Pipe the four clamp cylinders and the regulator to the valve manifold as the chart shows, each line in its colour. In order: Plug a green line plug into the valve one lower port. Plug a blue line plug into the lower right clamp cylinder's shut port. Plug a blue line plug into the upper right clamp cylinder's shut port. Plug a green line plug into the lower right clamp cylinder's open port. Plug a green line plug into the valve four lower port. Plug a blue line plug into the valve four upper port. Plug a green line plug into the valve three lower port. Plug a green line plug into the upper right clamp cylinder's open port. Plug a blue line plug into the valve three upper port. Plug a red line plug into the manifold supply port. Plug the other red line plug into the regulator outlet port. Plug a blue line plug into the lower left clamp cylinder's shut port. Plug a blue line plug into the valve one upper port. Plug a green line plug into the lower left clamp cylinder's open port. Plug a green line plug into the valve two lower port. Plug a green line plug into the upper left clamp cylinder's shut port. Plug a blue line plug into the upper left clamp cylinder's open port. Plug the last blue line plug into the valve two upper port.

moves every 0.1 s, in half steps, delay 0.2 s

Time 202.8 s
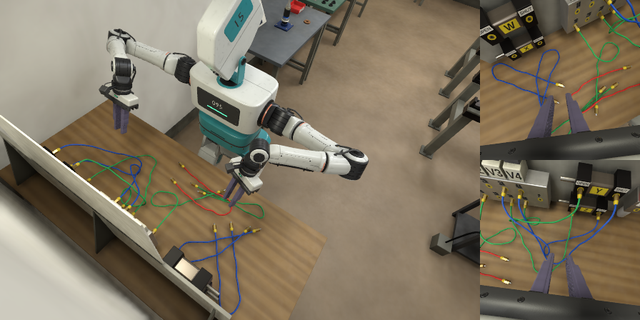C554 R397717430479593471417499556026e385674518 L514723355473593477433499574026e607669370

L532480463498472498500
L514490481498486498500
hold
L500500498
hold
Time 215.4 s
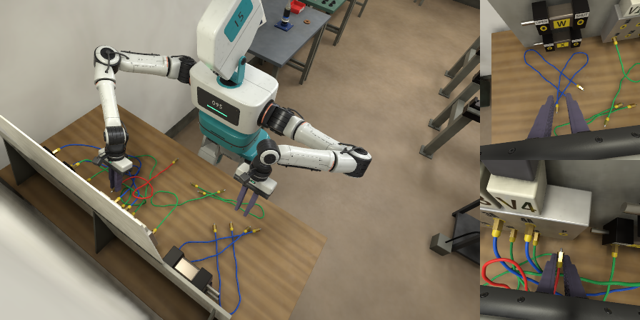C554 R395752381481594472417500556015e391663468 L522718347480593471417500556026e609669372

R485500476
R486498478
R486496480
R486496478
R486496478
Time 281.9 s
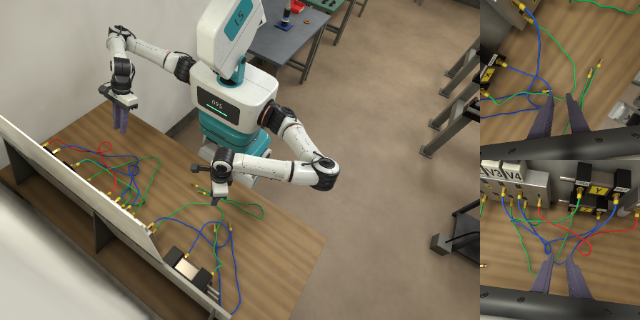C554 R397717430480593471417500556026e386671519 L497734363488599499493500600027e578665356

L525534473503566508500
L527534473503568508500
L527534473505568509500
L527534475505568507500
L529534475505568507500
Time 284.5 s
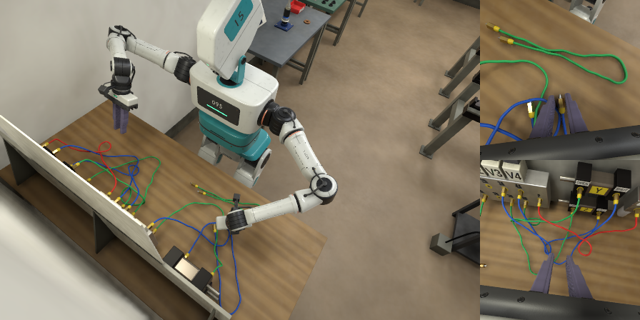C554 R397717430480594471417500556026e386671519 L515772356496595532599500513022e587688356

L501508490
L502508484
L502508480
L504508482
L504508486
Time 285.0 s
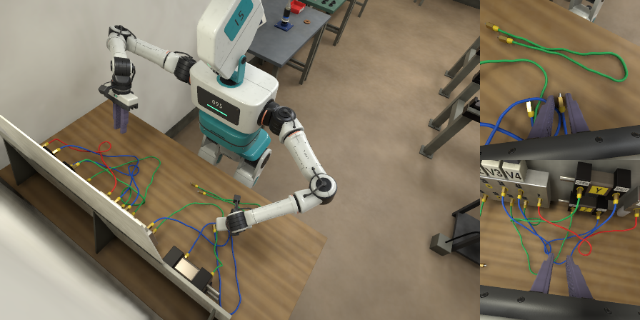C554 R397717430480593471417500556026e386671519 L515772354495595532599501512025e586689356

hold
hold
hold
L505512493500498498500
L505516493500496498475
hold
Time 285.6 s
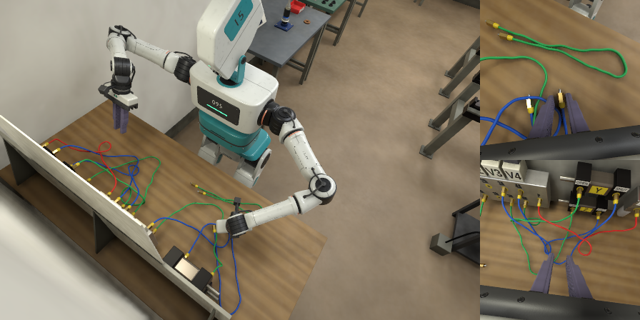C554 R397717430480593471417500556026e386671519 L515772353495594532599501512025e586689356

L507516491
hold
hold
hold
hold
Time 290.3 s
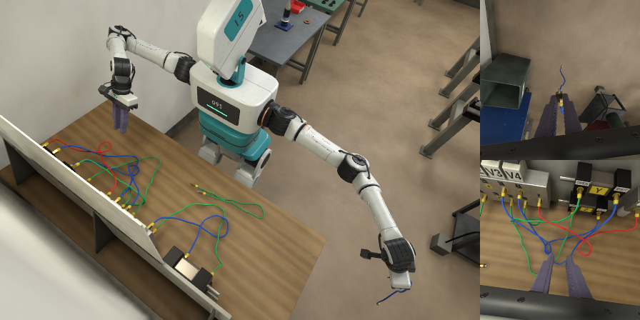C554 R397717430480594471417500556026e386671519 L656732297546588493515500599013e616684376

hold
hold
hold
hold
hold
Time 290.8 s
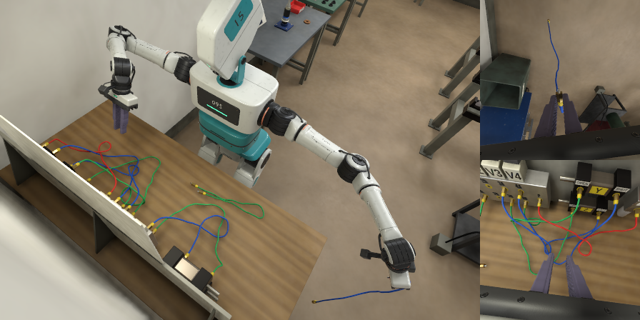C554 R397717430480594471417500556026e386671519 L656732297546588493516500599013e616684376

hold
hold
hold
hold
hold
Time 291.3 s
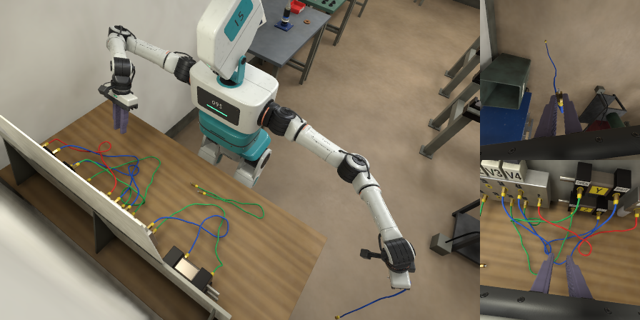C554 R397717430480594471417500556026e386671519 L656732297546588493516500599013e616684376

hold
hold
hold
hold
hold
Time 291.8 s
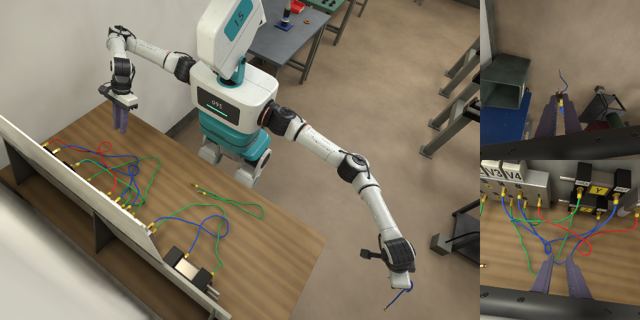C554 R397717430480594471417500556026e386671519 L656732297546588493516500599013e616684376

hold
hold
hold
hold
hold
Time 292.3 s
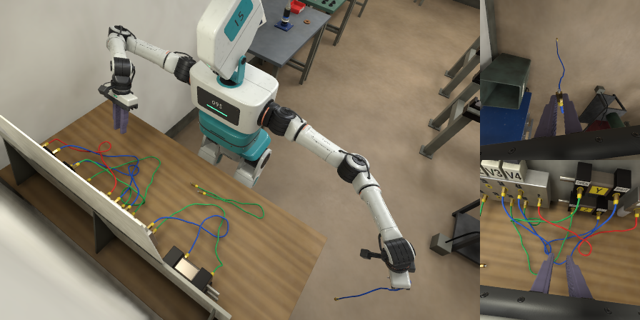C554 R397717430480594471417500556026e386671519 L656732297546588493516500599013e616684376

hold
hold
hold
hold
hold
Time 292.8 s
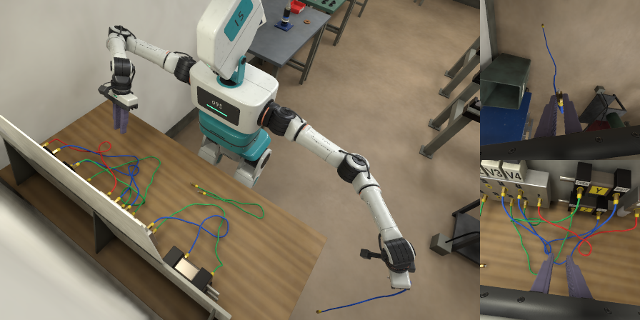C554 R397717430480594471417500556026e386671519 L656732297546588493516500599013e616684376

hold
hold
hold
hold
hold
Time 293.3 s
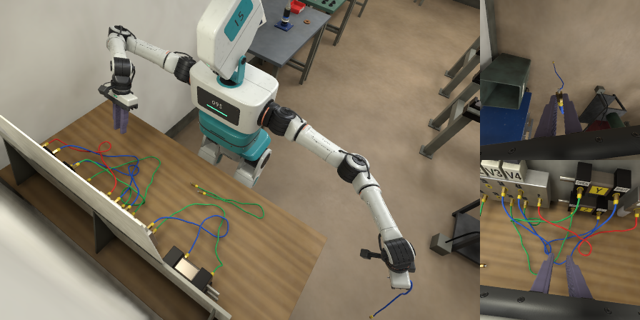C554 R397717430480594471417500556026e386671519 L656732297546588493516500599013e616684376

hold
hold
hold
hold
hold
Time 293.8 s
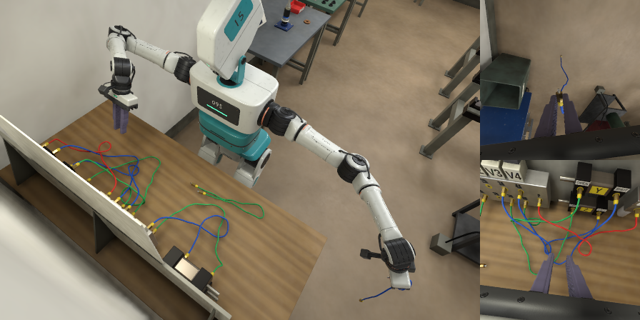C554 R397717430480594471417500556026e386671519 L656732297546588493516500599013e616684376

hold
hold
hold
hold
hold
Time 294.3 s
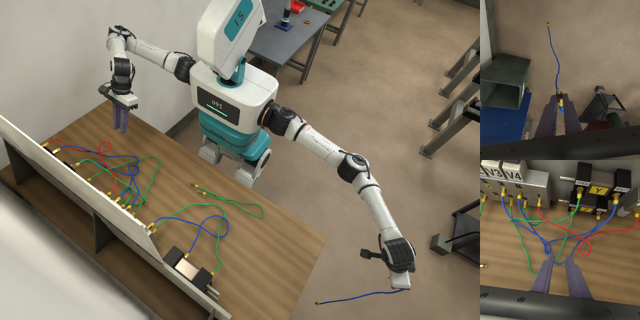C554 R397717430480594471417500556026e386671519 L656732297546588493516500599013e616684376

hold
hold
hold
hold
hold
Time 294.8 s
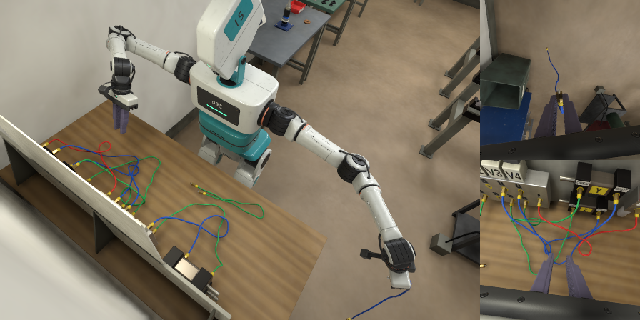C554 R397717430480594471417500556026e386671519 L656732297546588493516500599013e616684376

hold
hold
hold
hold
hold
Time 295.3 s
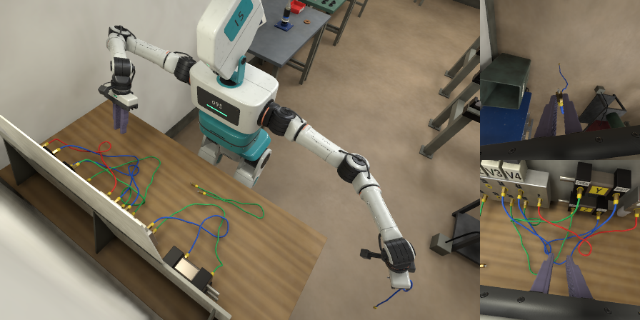C554 R397717430480594471417500556026e386671519 L656732297546588493516500599013e616684376

hold
hold
hold
hold
hold
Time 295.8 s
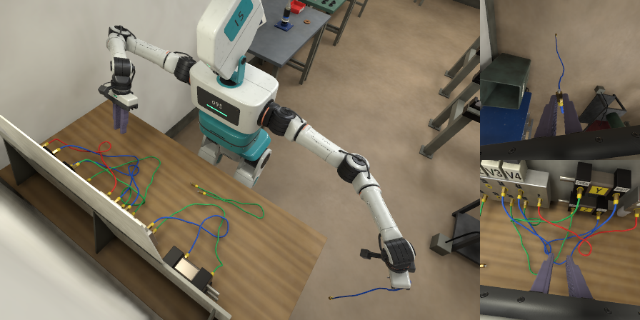C554 R397717430480594471417500556026e386671519 L656732297546588493516500599013e616684376

hold
hold
hold
hold
hold
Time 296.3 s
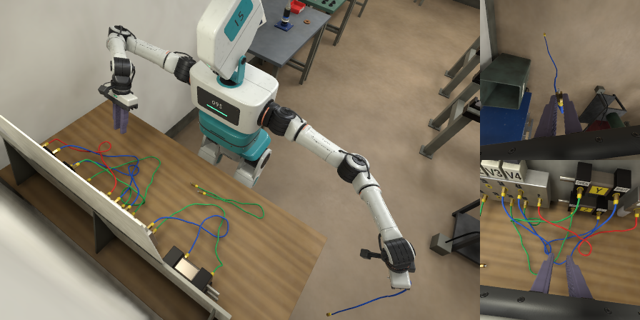C554 R397717430480594471417500556026e386671519 L656732297546588493516500599013e616684376

hold
hold
hold
hold
hold
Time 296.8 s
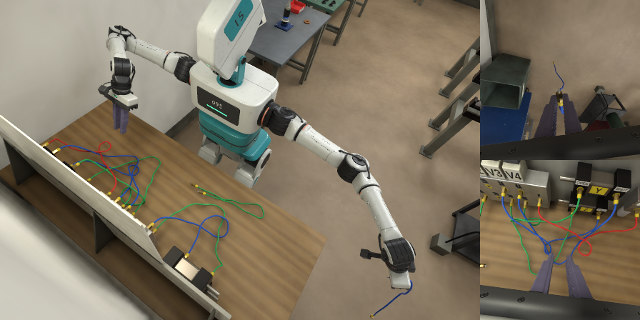C554 R397717430480594471417500556026e386671519 L656732297546588493516500599013e616684376

hold
hold
hold
hold
hold
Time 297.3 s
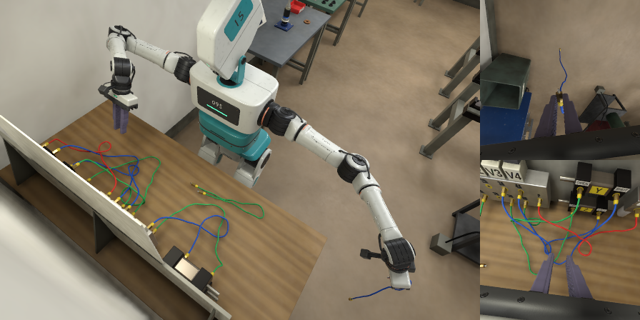C554 R397717430480594471417500556026e386671519 L656732297546588493516500599013e616684376

hold
hold
hold
hold
hold
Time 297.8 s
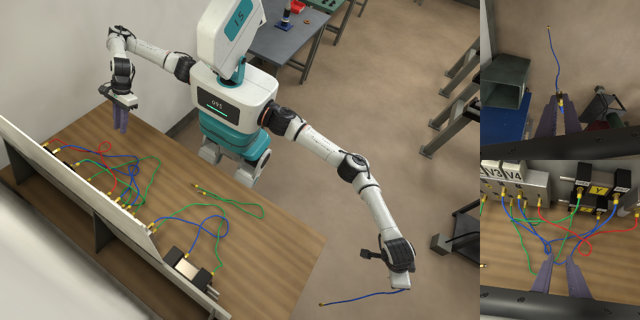C554 R397717430480594471417500556026e386671519 L656732297546588493516500599013e616684376

hold
hold
hold
hold
hold
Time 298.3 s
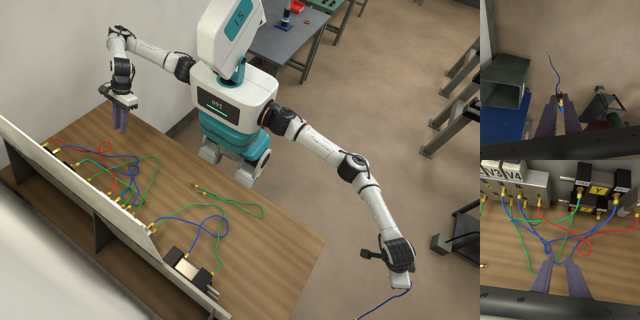C554 R397717430480594471417500556026e386671519 L656732297546588493516500599013e616684376

hold
hold
hold
hold
hold
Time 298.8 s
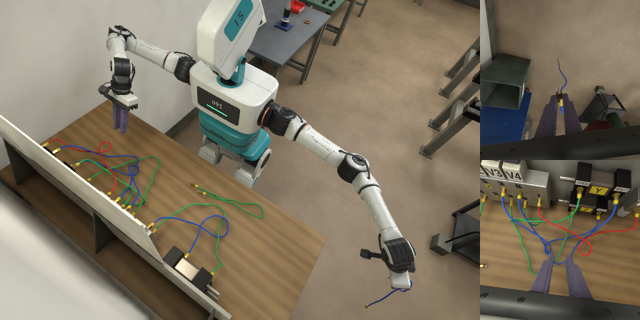C554 R397717430480594471417500556026e386671519 L656732297546588493516500599013e616684376

hold
hold
hold
hold
hold
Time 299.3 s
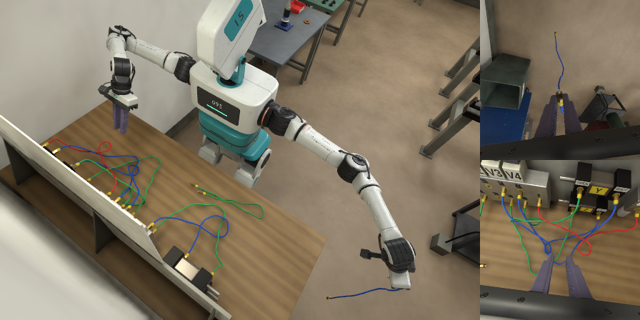C554 R397717430480594471417500556026e386671519 L656732297546588493516500599013e616684376

hold
hold
hold
hold
hold
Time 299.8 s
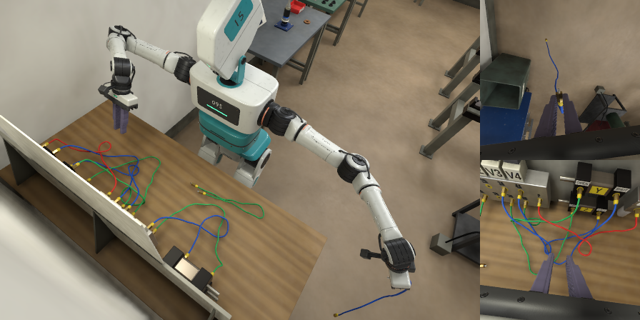C554 R397717430480594471417500556026e386671519 L656732297546588493516500599013e616684376

hold
hold
hold
hold
hold
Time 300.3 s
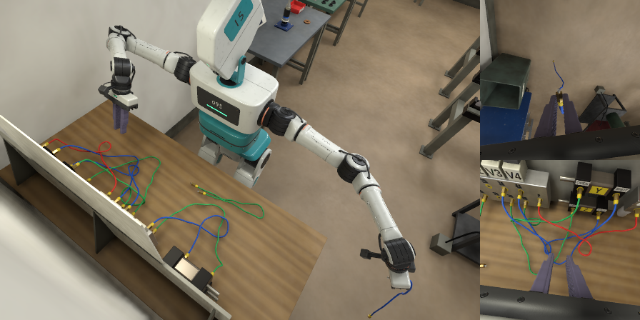C554 R397717430480594471417500556026e386671519 L656732297546588493516500599013e616684376

hold
hold
hold
hold
hold
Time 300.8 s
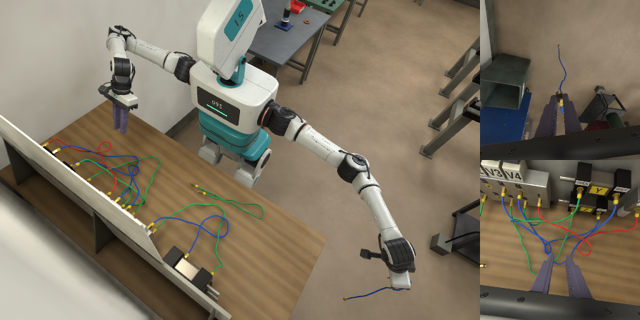C554 R397717430480594471417500556026e386671519 L656732297546588493516500599013e616684376

hold
hold
hold
hold
hold
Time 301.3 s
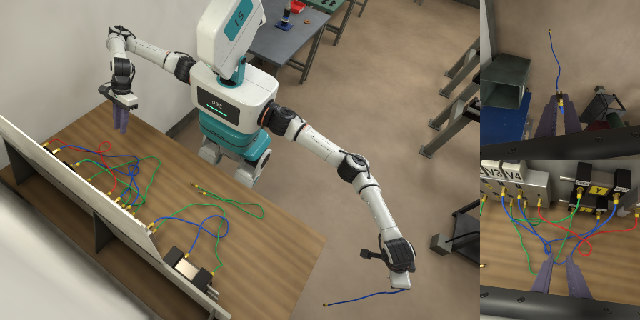C554 R397717430480594471417500556026e386671519 L656732297546588493516500599013e616684376

hold
hold
hold
hold
hold
